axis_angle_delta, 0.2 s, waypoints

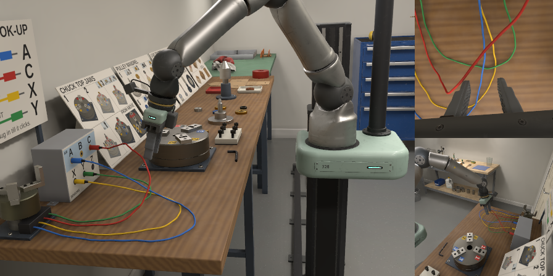R 408 -467 135, 0 -28 -96, -100 -1 0, 40. Camera 1409 -103 484, -93 -20 -29, -20 98 -5

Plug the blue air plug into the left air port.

position: -0.1 2.6 0.8; rotation: 0.84 0.20 -0.50 0.2
